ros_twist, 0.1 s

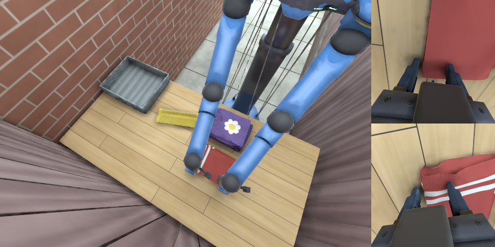R 657 -93 24, -10 -1 -99, -99 -1 10, 55. L 658 83 25, -11 0 -99, -99 0 11, 55. Base. Camera 821 -20 977, -35 -23 -91, -50 87 -3

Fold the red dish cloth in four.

right_twist: {linear: {x: 0.000, y: 0.000, z: -0.006}, angular: {x: 0.00, y: 0.00, z: 0.00}}
right_gripper: {position: 0.055}
left_twist: {linear: {x: 0.000, y: -0.004, z: -0.006}, angular: {x: 0.00, y: 0.00, z: 0.00}}
left_gripper: {position: 0.055}
cmd_vel: {linear: {x: 0.000, y: 0.000}, angular: {z: 0.00}}
